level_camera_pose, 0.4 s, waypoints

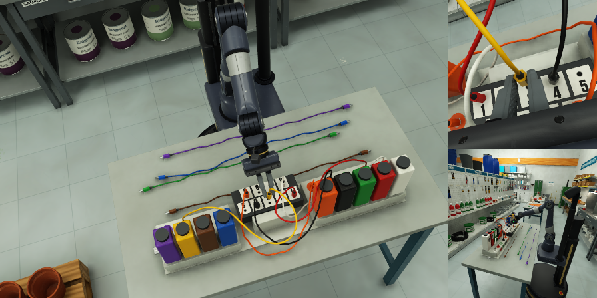R 15 1288 669, 19 71 -67, -96 0 -27, 15. Base. Camera 1443, -8 83 54, 100 10 0
R504822417519571433404500473015 B500500500

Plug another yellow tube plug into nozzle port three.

R504826417518570431404499473000
